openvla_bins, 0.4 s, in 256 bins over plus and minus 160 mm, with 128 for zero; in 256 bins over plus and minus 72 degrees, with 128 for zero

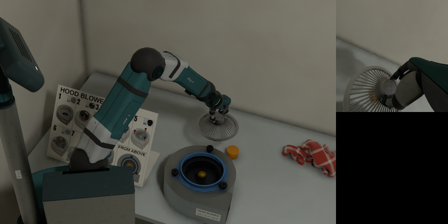R 195 19 1964, -3 72 69, 74 -44 50, 22, tips 15 21 124, 16 72 125, 6 45 63. Base. Camera 1569, 4 -73 -68

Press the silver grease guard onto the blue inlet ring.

104 164 69 128 134 134 20 128 128 128 128 128 128 128 128 128 128 128 128
